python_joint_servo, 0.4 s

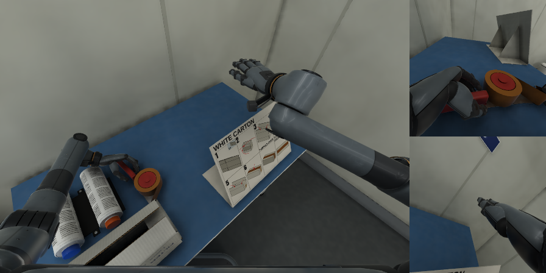R joints 28 60 -36 133 20 -63 56, 577 -130 1167, 40 10 -91, 88 23 41, 28, tips 58 103 74, 33 142 96, 6 153 102, -22 144 97. L joints 19 34 -2 54 89 -87 -46, 471 322 816, -46 -53 -71, -77 64 1, 35, tips 17 -20 124, 26 -71 125, 6 -71 125, -15 -72 121. Torso joints 769. Base. Head 0 52. Camera 126 0 1518, 62 0 -78, 0 -100 0
right.servo_j([0.497, 1.048, -0.620, 2.316, 0.341, -1.101, 0.978])
right.gripper.move(0.028)
right.move_thumb(0.058, 0.103, 0.074)
right.move_index(0.033, 0.142, 0.096)
right.move_middle(0.006, 0.153, 0.102)
right.move_ring(-0.022, 0.144, 0.097)
left.servo_j([0.324, 0.597, -0.038, 0.936, 1.562, -1.525, -0.802])
left.gripper.move(0.035)
left.move_thumb(0.017, -0.020, 0.124)
left.move_index(0.026, -0.071, 0.125)
left.move_middle(0.006, -0.071, 0.125)
left.move_ring(-0.015, -0.072, 0.121)
torso.move(0.769)
base.move(0.000, 0.000, 0.000)
head.move(0.001, 0.902)

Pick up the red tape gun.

right.move_index(0.034, 0.142, 0.096)
left.gripper.move(0.020)
left.move_thumb(0.017, -0.028, 0.124)
left.move_index(0.024, -0.063, 0.125)
left.move_middle(0.006, -0.063, 0.125)
left.move_ring(-0.015, -0.064, 0.121)
head.move(0.001, 0.904)
